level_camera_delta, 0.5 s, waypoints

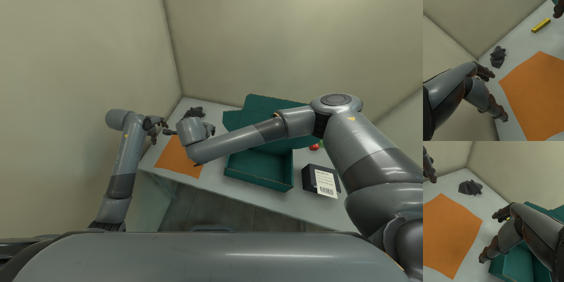R -43 499 357, 0 100 0, 30 0 95, 92, tips 17 -6 124, 29 102 125, 6 104 125, -17 101 121. L -252 535 427, 1 100 1, -29 1 -96, 91, tips 17 5 124, 29 -101 125, 6 -104 125, -17 -101 121. Base. Head 0 54. Camera 684, 0 81 58, 100 0 0

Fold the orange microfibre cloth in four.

R496563512500500500482t500507499i499488500m500489500r500491500 L502546506500500500483t500492499i500508500m500511500r500509500 B500500500
